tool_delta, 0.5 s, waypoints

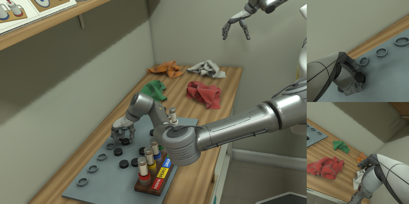R 379 501 1492, 0 100 0, -87 0 49, 104, tips 9 -10 133, 25 112 135, 7 113 135, -11 113 131. L -220 773 1054, 0 100 0, 98 0 -20, 30, tips 15 -27 134, 26 -73 136, 7 -73 135, -11 -43 68. Base. Camera 1602, -6 49 87, 99 12 0

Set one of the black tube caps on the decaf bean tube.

R500500500 L529549443500500502485t501484496i499509498m500507498r500499494 B500500500
